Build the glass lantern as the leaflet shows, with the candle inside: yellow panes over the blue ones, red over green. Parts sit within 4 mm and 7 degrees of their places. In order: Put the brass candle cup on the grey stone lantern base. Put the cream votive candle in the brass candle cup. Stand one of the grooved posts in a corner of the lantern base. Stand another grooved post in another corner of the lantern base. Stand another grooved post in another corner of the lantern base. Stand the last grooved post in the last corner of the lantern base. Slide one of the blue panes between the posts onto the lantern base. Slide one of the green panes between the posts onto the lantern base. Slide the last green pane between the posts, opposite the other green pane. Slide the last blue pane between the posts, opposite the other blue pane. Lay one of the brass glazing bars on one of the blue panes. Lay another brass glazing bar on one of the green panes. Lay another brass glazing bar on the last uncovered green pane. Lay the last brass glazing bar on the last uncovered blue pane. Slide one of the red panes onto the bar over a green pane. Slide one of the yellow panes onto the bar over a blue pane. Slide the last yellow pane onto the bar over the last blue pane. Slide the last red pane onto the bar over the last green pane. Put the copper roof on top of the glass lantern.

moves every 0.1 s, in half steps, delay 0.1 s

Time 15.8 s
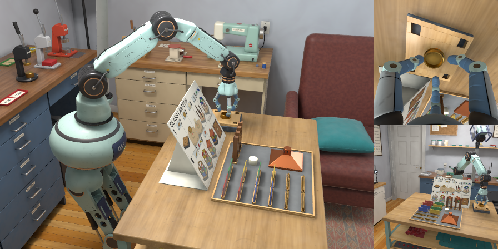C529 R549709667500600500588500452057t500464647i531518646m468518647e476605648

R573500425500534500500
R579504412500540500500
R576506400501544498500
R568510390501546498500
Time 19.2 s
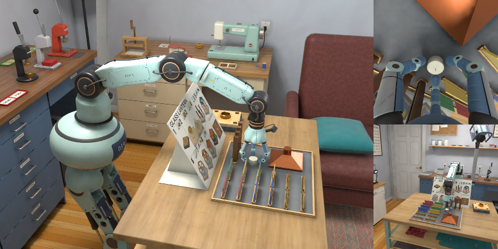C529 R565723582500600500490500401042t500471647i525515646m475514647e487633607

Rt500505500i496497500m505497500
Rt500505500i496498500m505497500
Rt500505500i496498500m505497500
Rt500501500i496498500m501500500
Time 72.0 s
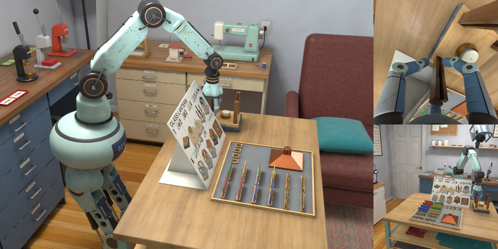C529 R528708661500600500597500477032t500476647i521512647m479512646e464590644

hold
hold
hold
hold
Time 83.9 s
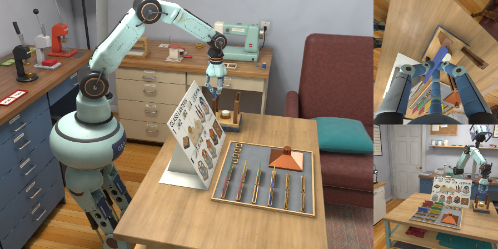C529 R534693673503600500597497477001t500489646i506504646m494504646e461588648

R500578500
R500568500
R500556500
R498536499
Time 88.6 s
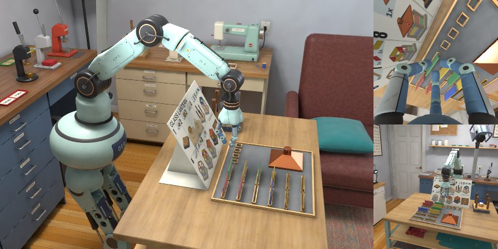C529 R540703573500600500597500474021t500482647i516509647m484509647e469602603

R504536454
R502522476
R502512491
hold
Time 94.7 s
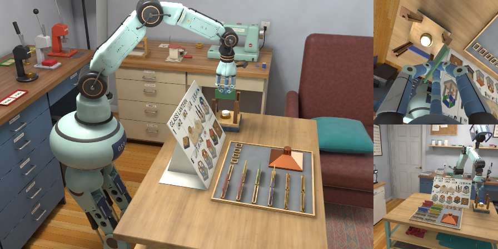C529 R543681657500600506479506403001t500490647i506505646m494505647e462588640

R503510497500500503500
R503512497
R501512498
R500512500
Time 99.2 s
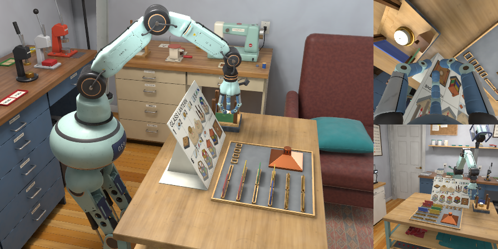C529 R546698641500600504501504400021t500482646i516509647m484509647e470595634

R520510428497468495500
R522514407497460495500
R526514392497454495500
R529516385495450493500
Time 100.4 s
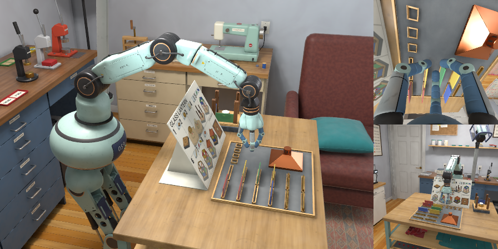C529 R563707573509600499587491451021t500482646i516509647m484509647e480620602

R519512423493466497500
R513512446495476496500
R508510471497486497500
R504506488
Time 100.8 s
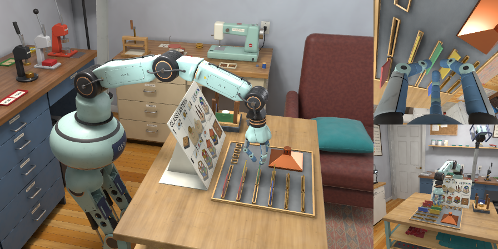C529 R567709558512599497595488472021t500482646i516509647m484509647e482631596

hold
R500502500498500499500
R500500500
hold
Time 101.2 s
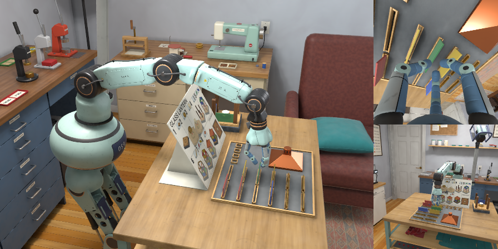C529 R567710557513599496596487474021t500482646i516509647m484509647e482631596

hold
R501512498
R500524497
R500532497502500501500
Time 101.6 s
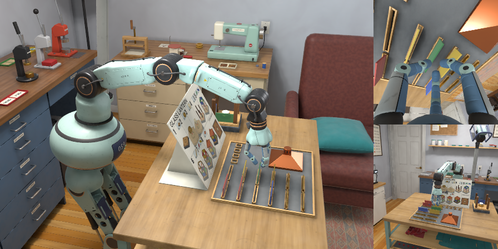C529 R567711557513599496596487474021t500482646i516509647m484509647e482632595

R501530498
R500528500
R500522500
R500514500
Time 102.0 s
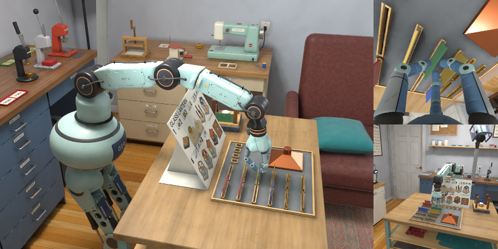C529 R567718556512599497596487473021t500482646i516509647m484509647e483636595

hold
hold
hold
Rt500504500i495497500m505497500
hold
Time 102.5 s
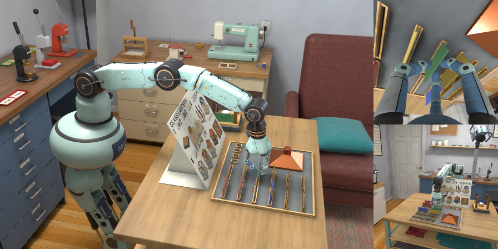C529 R567719556512599497596487473019t500482646i515509647m485509647e483636595

Rt500504501m505497500
Rt500504500i495497499m505497499
Rt500505500i495497500m505497500
Rt500506500m505497500
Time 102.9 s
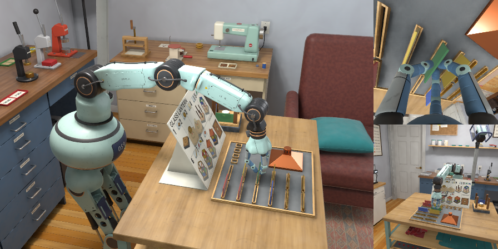C529 R567719556512599497596487473007t500487647i510506647m491505647e483636595

Rt500500499i496497500m501500500
Rt500502499i496497499m502498499
Rt500505497i495496496m506496496
Rt500509496i491494494m510494494
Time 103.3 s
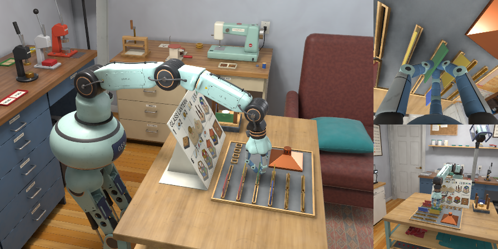C529 R567719556512599497596487473004t500488647i507505647m492505647e483636595

Rt500511495i489493492m512492492
Rm511493493
R500494500
R500484500m510493494
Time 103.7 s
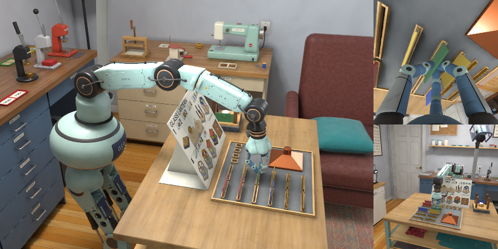C529 R567719556512599497596487473001t500489647i506504646m494504646e483636595

R501472506500502500500
R499462514500504500500
R494454539502512501500
R490450569504524501500
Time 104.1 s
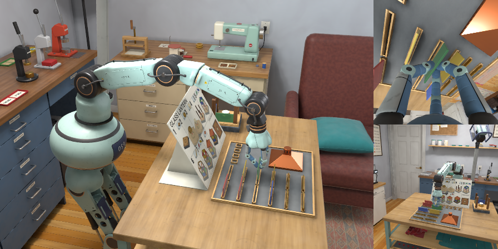C529 R567711560512599497594488469001t500489647i506504646m494504646e482629597

R487450592506532502500
R483450607506536502500
R482452614507538503500
R484456615507540503500
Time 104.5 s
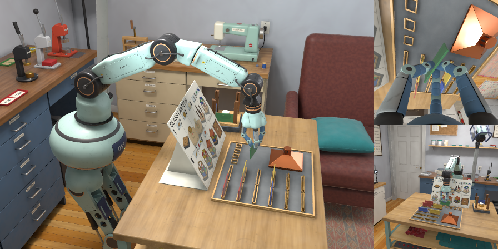C529 R563700583511599498583490445001t500489647i506504646m494504646e478611609

R482460614506540505500
R482458617506540505500
R481458619506542505500
R481460619507542503500
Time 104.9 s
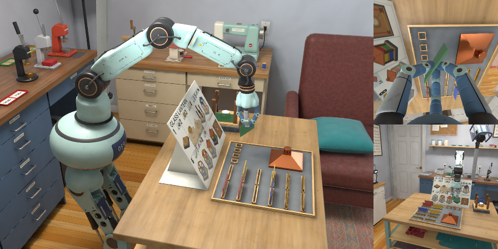C529 R559691608507600499563494422001t500489647i506504646m494504646e474601621

R484460615506540502500
R484458615505540504500
R483462613506538505500
R484466603505536504500
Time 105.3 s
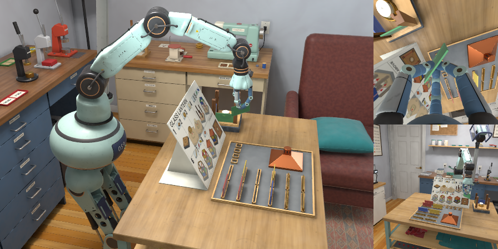C529 R556683633506600500537498407001t500489647i506504646m494504646e469595632

R486472584505530504500
R491478562503522503500
R494488552503518503500
R493494553503518503500
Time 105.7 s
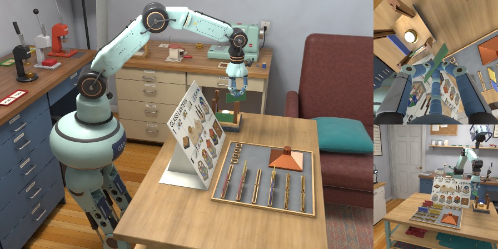C529 R553678648504600501519501402001t500489647i506504646m494504646e468593638

R490500566503524503500
R486502587503530503500
R484502603502534504500
R485500604503536505500
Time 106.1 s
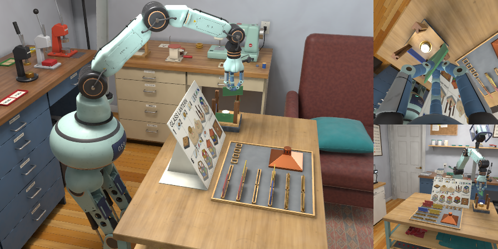C529 R550678666502600502498502400001t500489647i506504646m494504646e467594645

R487504592505532504500
R488510565503522503500
R493510541502514501500
R499508517
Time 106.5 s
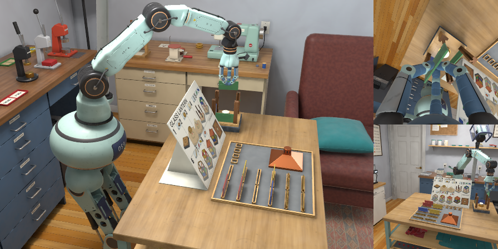C529 R548680681501600504480504402001t500489647i506504646m494504646e468596652

R500508503500502500500
R500504500
hold
hold
hold
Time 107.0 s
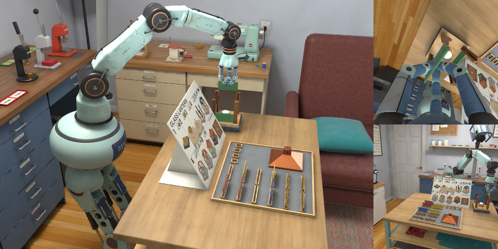C529 R548681682501600504479504402001t500489647i506504646m494504646e468597652

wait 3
R501502498497500503500
R500506497495502503500
R501510498
R500510500497500500500
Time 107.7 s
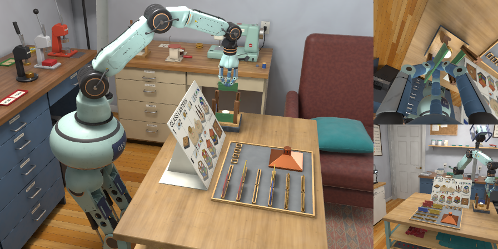C529 R548682681499600501478501402001t500489647i506504646m494504646e469598653

R500512500499500502500
R500512500
hold
hold
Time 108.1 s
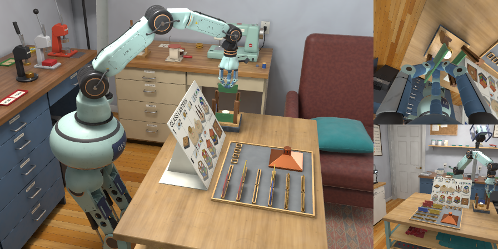C529 R548684681498600501478500402001t500489647i506504646m494504646e470599653

hold
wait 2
R500510500
R500522500
R500544500
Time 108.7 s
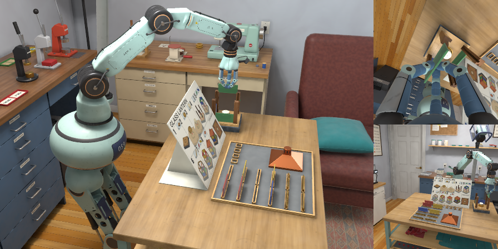C529 R548686681498600501478500402001t500489647i506504646m494504646e471600653

R500562500
R500574500
R500578500
R500570500
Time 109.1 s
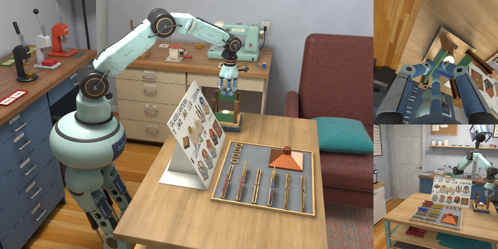C529 R548699681498600501478500402001t500489647i506504646m494504646e474605655

R500556500
R500536500
R500520500
hold
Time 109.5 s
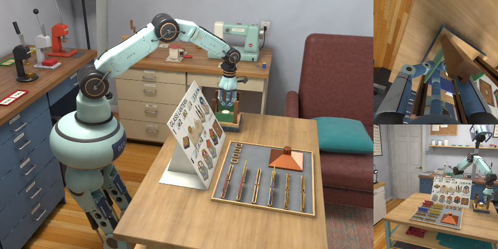C529 R548710682498600501478500402001t500489647i506504646m494504646e476608655

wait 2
R500502500t500507496i492495495m508495495
Rt500503499i497498499m503498499
Rt500499500i501501500m499501500
Rt500497500i503502500m497502500
Rt500495500i504502500m496502500
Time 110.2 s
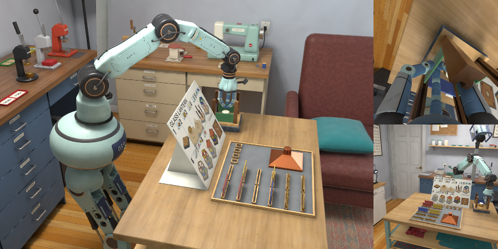C529 R548711682498600501478500402005t500487647i508505646m493506647e477608655

hold
Rt500498500i504502500m496502500
Rt500501500m496501500
hold
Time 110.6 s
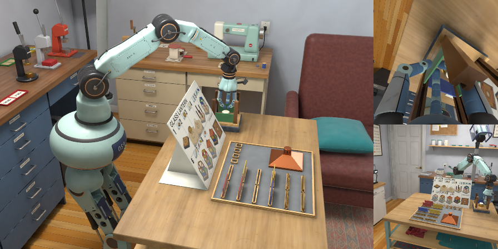C529 R548711682498600501478500402013t500484647i511507646m489507646e477608655

Ri502500500
hold
hold
R500488500
R500474500
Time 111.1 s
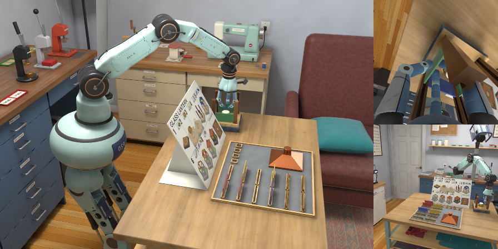C529 R548710682498600501478500402014t500485647i513507646m487508647e476608655

R500456500
R500438500500498500500
R500422500500494500500
R500416500500488500500
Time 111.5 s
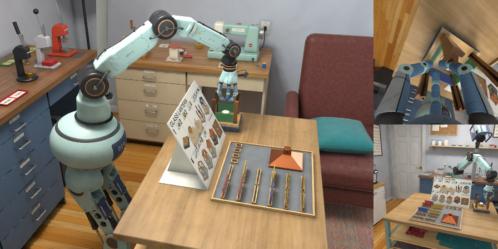C529 R548697681499600501480501402014t500485647i513507646m487508647e473603654

R502428501500482500500
R500446503500474500500
R500460503500462500500
R500464503500452500500
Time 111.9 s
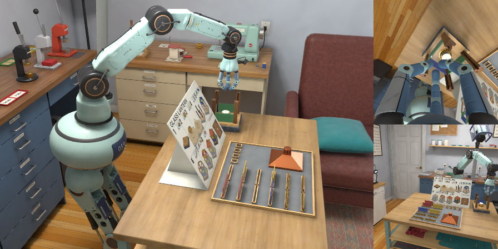C529 R548684682499600501500501400014t500485647i513507646m487508647e470599653

R502466504500444500500
R502464504501436498500
R502464504500432497500
R502464504498434499500
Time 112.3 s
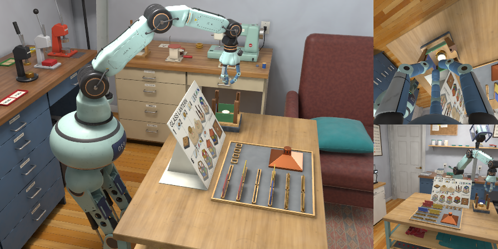C529 R549677683500600501545501411014t500485647i513507646m487508647e469597653

R502464504500434500500
R500466503500434500500
R500466503500436500500
R500470503500442500500
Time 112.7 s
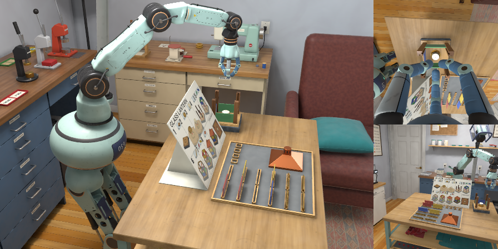C529 R549669683500600500582500442014t500485647i513507646m487508647e468596654

R500478503500454500500
R503484503500468500500
R502490501500480500500
R500496500500490500500
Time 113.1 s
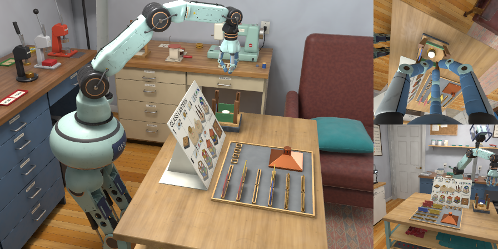C529 R549665684500600500594500466014t500485647i513507646m487508647e468597654

R500498500
hold
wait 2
B500499501
B499497502
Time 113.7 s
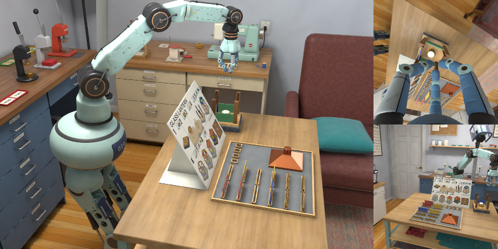C529 R549665684500600500594500467014t500485647i513507646m487508647e468597654

B498495503
B497494505
B496493507
B496491508
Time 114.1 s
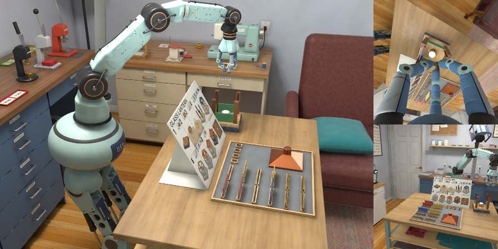C529 R546665684500600500595500469014t500485647i513507646m487508647e466597653

B495489510
B494487511
B493486513
B493484514
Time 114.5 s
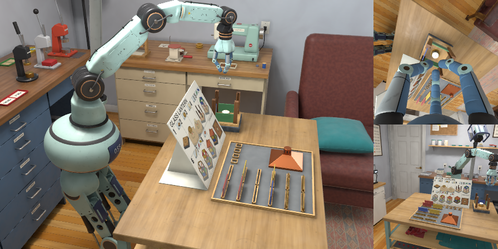C529 R541665684500600500596500472014t500485647i513507646m487508647e461597650

B492482516
B492481517
B491480518
B490478519
